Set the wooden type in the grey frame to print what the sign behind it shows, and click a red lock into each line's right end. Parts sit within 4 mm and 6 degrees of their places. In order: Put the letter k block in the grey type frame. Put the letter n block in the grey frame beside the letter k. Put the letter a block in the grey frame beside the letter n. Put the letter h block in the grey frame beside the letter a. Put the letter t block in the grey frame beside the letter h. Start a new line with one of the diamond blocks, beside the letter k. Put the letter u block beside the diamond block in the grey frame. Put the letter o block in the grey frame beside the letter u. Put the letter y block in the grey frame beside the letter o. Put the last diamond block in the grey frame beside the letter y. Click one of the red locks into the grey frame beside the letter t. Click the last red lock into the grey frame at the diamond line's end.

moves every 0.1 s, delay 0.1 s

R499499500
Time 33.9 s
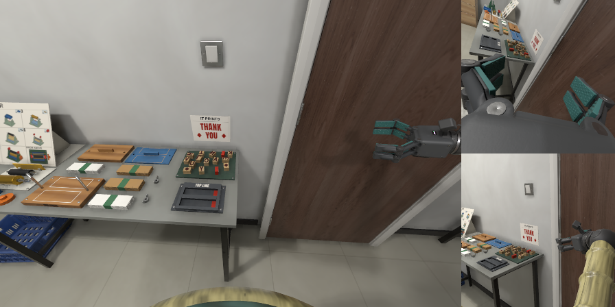C538 R611572364418525552549483585112e681595222

R499497500
R499491500e500492500
R499484500e500483500
R499477500e500478500
R499473500e500478501
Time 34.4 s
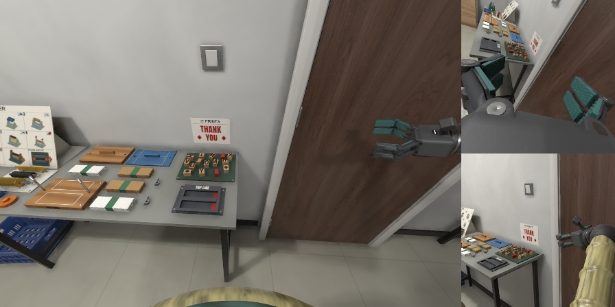C538 R611572364418525552549483585112e681595223

R498473500e500477501
R498477500e500477500
R499477500e500477499
R500477500e500478499
R500478499e500478499
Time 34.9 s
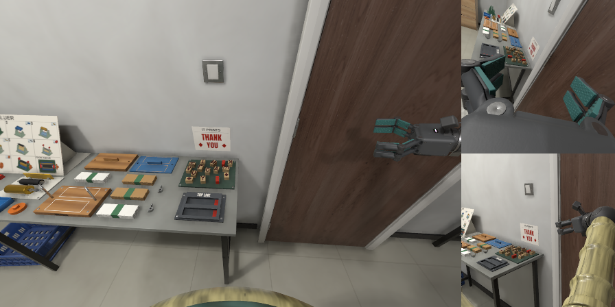C538 R611571364418525552549483585112e681596223

R499482499e500480499
R499488500e500483498
hold
hold
R499500500
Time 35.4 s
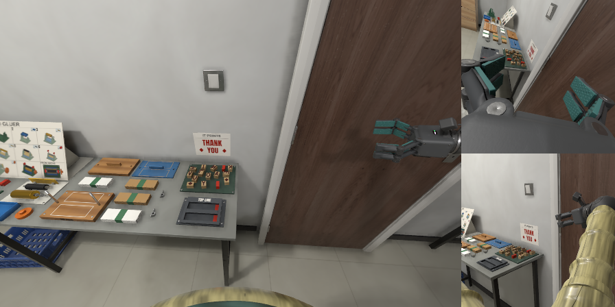C538 R611572364418525552549483585112e681594222

hold
hold
B499500502
B495500509
B490500522
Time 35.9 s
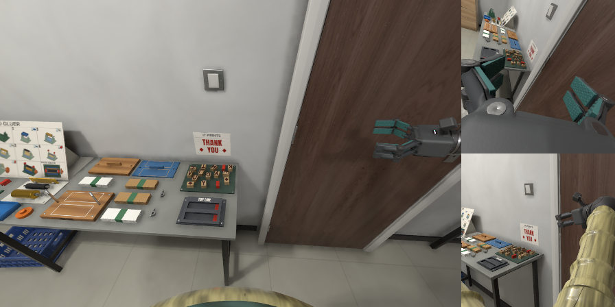C538 R611572364418525552549483585112e681594222

B484499535
R497499501 B478499547
B473499555
B469498564
R497499499 B466498571
